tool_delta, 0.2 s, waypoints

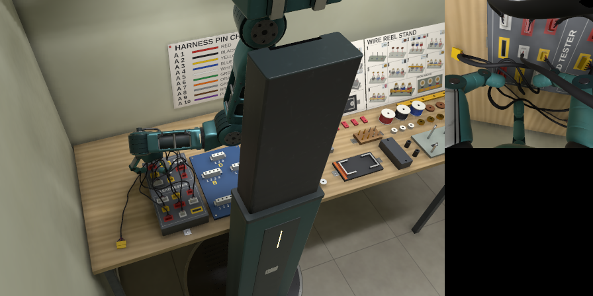R -220 1054 845, 0 100 9, -2 9 -100, 48, tips 0 -32 136, 28 16 137, -28 16 137. Base. Camera 1924, 1 75 67, 100 -2 0

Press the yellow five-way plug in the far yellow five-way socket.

R500499501502500499497t500502501i498499500m503499500
